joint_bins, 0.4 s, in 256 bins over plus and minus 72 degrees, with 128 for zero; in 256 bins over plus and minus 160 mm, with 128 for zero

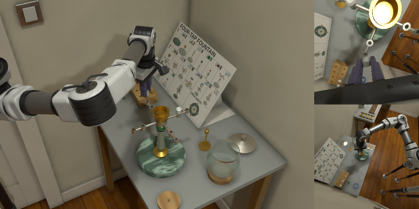R joints 61 108 -91 109 -73 83 107, 709 -46 264, 0 0 -100, -87 -50 0, 19. Torso joints 668. Base. Camera 251 -873 1063, 38 63 -67, 85 -52 0

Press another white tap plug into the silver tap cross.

133 128 128 130 127 128 125 1 128 128 128 128
